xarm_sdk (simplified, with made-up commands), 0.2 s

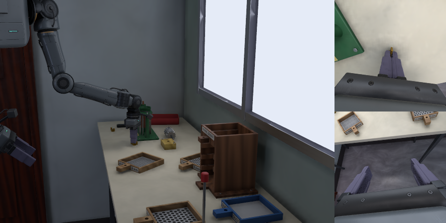R 503 -148 990, 39 63 -67, 85 -52 0, 94. L 298 554 825, 0 0 -100, 38 -92 0, 4. Base. Camera 1559 -746 1408, -61 76 -23, 78 62 0
right.set_servo_cartesian([503.0, -147.7, 990.3, 179.6, -47.7, 58.9])
right.set_gripper_position(850)
left.set_servo_cartesian([297.8, 553.6, 824.8, 180.0, -0.1, 22.5])
left.set_gripper_position(36)
base.move(0.0, 0.0, 0.0)

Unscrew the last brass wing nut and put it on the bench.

left.set_servo_cartesian([297.8, 553.7, 824.6, 180.0, -0.3, 22.4])
left.set_gripper_position(225)
base.move(0.1, 0.0, 0.0)
